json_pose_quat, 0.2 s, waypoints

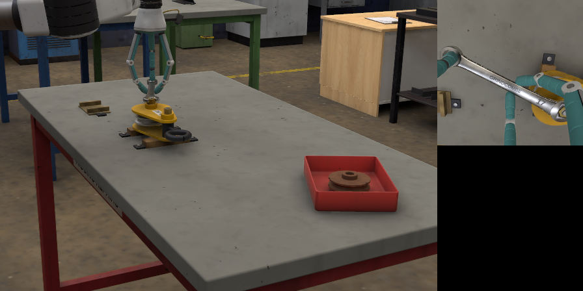R 608 -136 90, -1 0 -100, -29 -96 0, 66, tips 0 -87 200, 14 8 199, -12 7 200. Base. Camera 199 -1844 516, 31 90 -31, 95 -32 1
{"arm": {"position": [0.608, -0.136, 0.090], "rotation": [0.000, -0.990, 0.144, 0.005], "gripper": 0.066, "thumb": [0.000, -0.087, 0.200], "index": [0.014, 0.008, 0.199], "middle": [-0.012, 0.007, 0.200]}, "base": [0.000, 0.000, 0.000]}

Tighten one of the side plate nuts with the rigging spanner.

{"arm": {"position": [0.625, -0.143, 0.090], "rotation": [0.004, -0.971, 0.239, 0.002], "gripper": 0.051, "thumb": [0.000, -0.084, 0.201], "index": [0.003, 0.005, 0.196], "middle": [0.000, 0.005, 0.196]}}
